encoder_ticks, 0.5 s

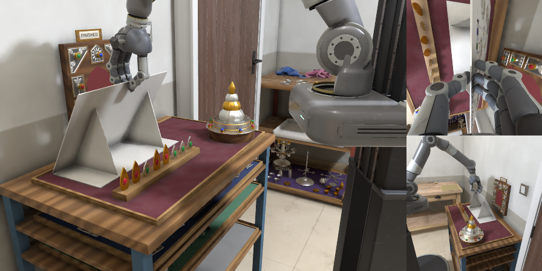R joints 19 25 -1 101 -14 46 -2, 634 -220 270, 23 -12 -96, 85 -46 26, 2, tips 0 -16 176, 30 9 177, 0 10 177, -30 10 177. Torso joints 863. Base. Camera 380 871 486, 2 -94 -34, -100 -2 0
2264,2331,2033,3192,1886,2569,2022,2,0,-16,176,30,9,177,0,10,177,-30,10,177,863,0,0,2048

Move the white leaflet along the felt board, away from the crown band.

2265,2330,2033,3190,1886,2574,2020,34,0,-30,176,30,28,178,0,27,178,-30,28,178,863,0,0,2048
